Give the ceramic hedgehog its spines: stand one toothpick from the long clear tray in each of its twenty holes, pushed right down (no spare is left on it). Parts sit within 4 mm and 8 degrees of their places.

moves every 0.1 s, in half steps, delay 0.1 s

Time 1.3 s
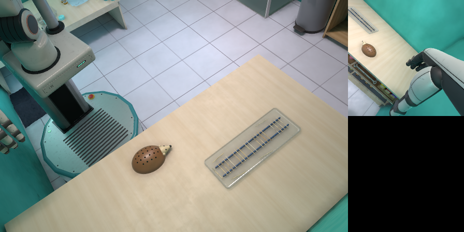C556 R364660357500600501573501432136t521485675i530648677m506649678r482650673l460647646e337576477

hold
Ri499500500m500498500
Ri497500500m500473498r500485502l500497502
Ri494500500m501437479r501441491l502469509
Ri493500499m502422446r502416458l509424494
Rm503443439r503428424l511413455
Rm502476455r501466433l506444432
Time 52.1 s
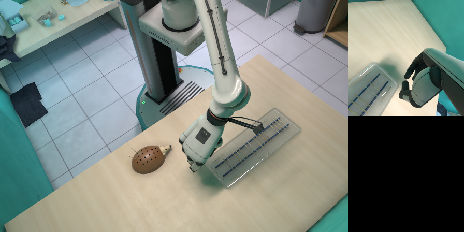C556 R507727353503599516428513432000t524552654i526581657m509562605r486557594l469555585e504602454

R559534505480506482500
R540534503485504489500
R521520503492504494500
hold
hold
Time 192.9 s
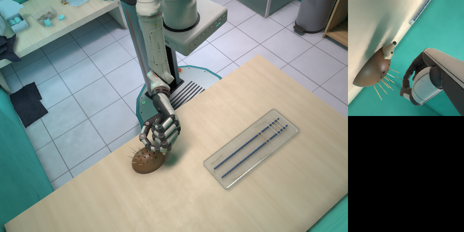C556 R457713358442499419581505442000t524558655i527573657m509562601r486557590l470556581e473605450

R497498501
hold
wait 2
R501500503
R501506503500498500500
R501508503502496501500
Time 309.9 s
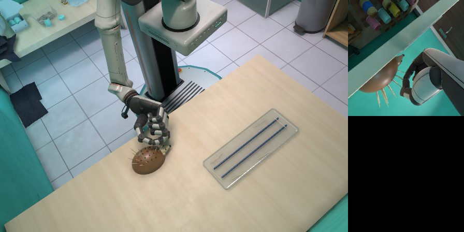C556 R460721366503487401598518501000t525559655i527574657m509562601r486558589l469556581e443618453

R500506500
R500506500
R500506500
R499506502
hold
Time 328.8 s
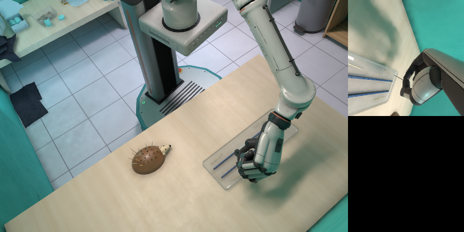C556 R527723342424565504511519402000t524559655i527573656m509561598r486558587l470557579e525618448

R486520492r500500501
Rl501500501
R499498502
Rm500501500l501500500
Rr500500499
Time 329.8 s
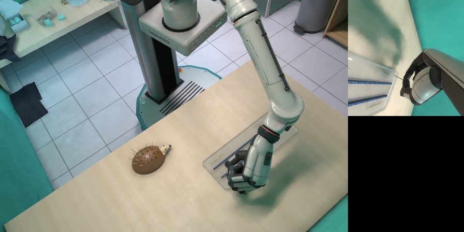C556 R520729336424564504511519402000t524559655i527573656m509562598r486558588l469556580e523623444

R496514498
R499514502
R499510502
R497506505
R497500507
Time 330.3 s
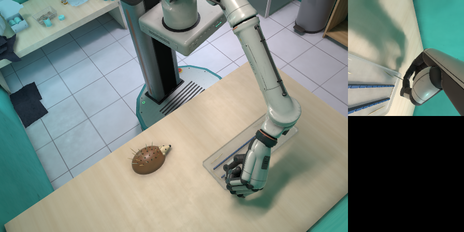C556 R519733335424564504511518402000t524559655i527573656m509562598r486558588l469556579e523625443

R497498507
R495498506
hold
hold
R502492501t500504497i500498500
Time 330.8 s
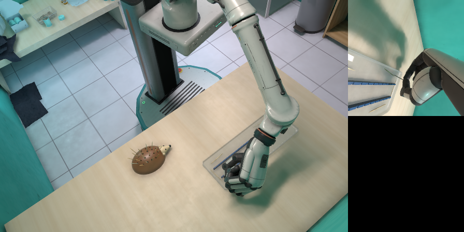C556 R518733336424565503511518402000t524559655i527573656m509562598r486558588l469556579e523624443

R503484499
R501472498
R499466502t501504498i501498499r500501499l501500499
R498476504i501497499m500500499r500501498
R499490502t501505497m500500498l501501498
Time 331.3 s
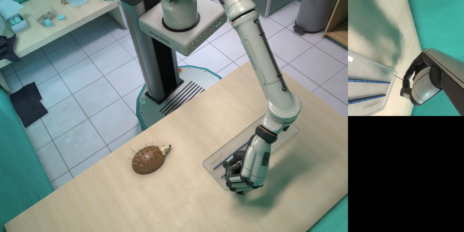C556 R519727335424565503511518402000t524558655i527573656m509562598r486558587l470556579e522622444

Rm500500497r500500498
Rl500501498
Rt501506497i500496498r500501498
Rt501507497i501495498m500501498
R501498503t501508496i501494497r500501498l500500498
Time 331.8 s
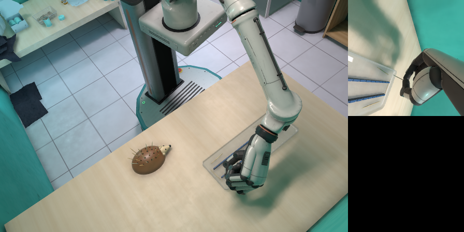C556 R519727335424564504511518402000t524558655i527573656m509562595r486559584l469558577e522621444

hold
hold
hold
R508502506m500500498r499501499l501501499
R517508510
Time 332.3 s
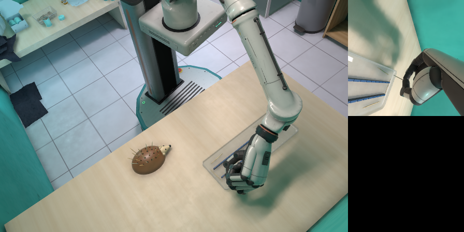C556 R519727336424564504511518402000t525559655i527573657m509563593r486560583l469558575e522621444

R523510513
R521510512
R512512508
R503516503
R500514500
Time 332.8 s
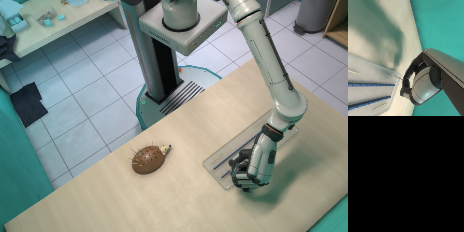C556 R524731338423564503511518402000t525559655i527573657m509563592r485560582l469559574e525623445

R499510502
R497504503
R495500506
Rt500506497i500496499m500500501l500500501
R497500507t500504497i500497499m500499503r500499502l501499502
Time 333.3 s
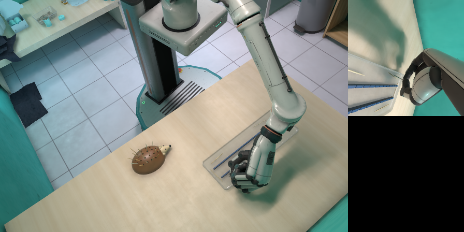C556 R523733338424564503511518402000t525559655i527573657m509563592r485560582l469559574e525624444

R495500506m500499504r500498503l501499503
R495498506t501504498m500499504r500498503l501499503
R496498505m500500503r500499503
Rm500500503l501499502
R500492500
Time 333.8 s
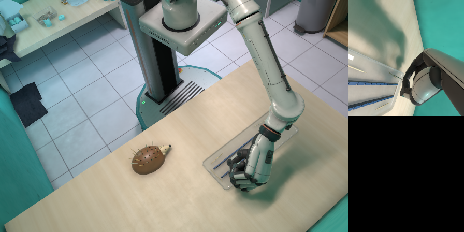C556 R523733339424565503511518402000t524558655i527573657m509562596r486558586l469557578e525623445

R501482498
R502470501
R501466503
R499478502
hold
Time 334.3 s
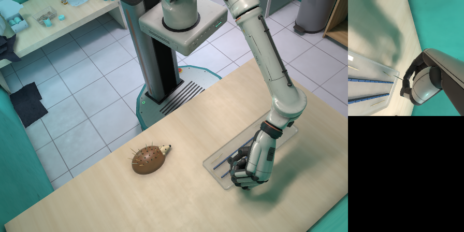C556 R523727339424565503511518402000t524558655i527573657m509562598r486558587l470556579e524621446

hold
R499498502
R499494502
R491476505498500499500
R481458513498502499500
R464462534502508496500
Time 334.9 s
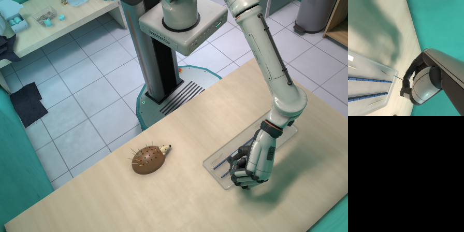C556 R522725339424565503511518402000t524558655i527573657m509562598r486558587l470556579e523619447

R453480560508516493500
R450498576511524490500
R455510585513528486500m500500501r500500501l500500501
R460518587516530485500
R465518590517532486500m500500502
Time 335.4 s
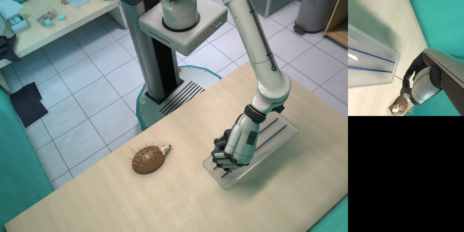C556 R511722356431570519497523403000t524558655i527573657m509562598r486558587l470556579e516607453

R472520590517534486500r500500501l501500501
R479518589515534487500
R484518587515532487500
R488516585516532485500
R490514584516534485500
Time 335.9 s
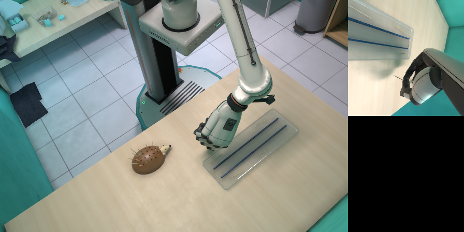C556 R506727381450574545474537411000t524558655i527573657m510562600r486558589l470556580e511601457

R496512582515534487500
R500510581515534487500
R504510579515534487500
R508506574515534487500
R511504571517534488500
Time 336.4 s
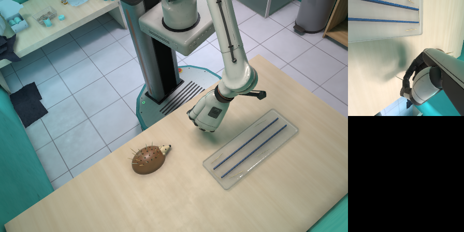C556 R506731404476571566455552427000t524558655i527573657m510562600r486558589l470556580e506596461

R514502566515532487500
R515500564515532487500
R517498563515534487500
R522498557515534487500
R524494553515534487500
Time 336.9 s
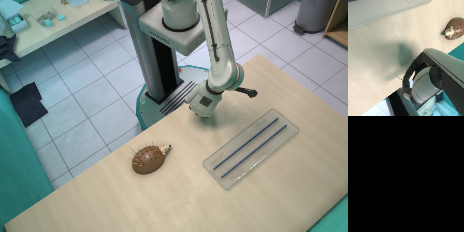C556 R512731422506563577443566451000t524558655i527573657m510562600r486558589l470556580e502594463

R523492550515534487500
R526490545514534489500
R527490541514532489500
R530488536515532487500
R530488531515534487500
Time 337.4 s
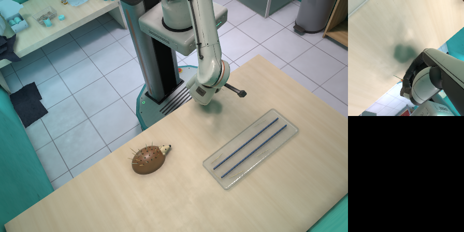C556 R520728435537551578439577478000t524558655i527573657m510562600r486558589l470556580e499592465

R530486527514534489500
R529484522514534489500
R529482518515534487500
R529482513515532487500
R529480509512532488500
